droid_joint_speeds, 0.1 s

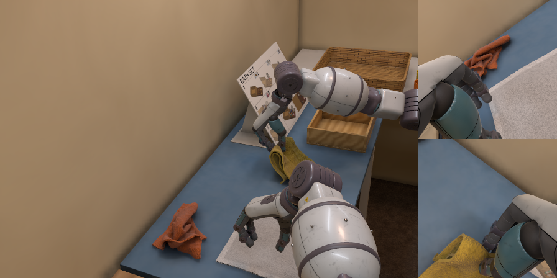R joints 53 36 -25 98 40 -97 25, 710 -295 888, -35 1 -94, 94 0 -35, 4, tips 18 40 153, 29 64 154, 6 66 154. L joints 64 52 -62 127 28 -80 64, 606 149 904, 2 0 -100, -100 7 -2, 52, tips 21 -22 153, 30 -94 155, 6 -95 154. Torso joints 499. Camera 343 943 1693, 38 -77 -50, -91 -40 -8

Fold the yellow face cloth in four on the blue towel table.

[0.06, -0.08, -0.06, -0.24, -0.06, 0.13, -0.09, 1.00, -0.004, 0.010, 0.003, 0.000, 0.000, 0.000, 0.000, 0.000, 0.000, 0.00, 0.00, 0.00, 0.00, 0.00, 0.00, 0.00, 0.56, 0.000, 0.000, 0.000, 0.000, 0.000, 0.000, 0.000, 0.000, 0.000, 0.000]
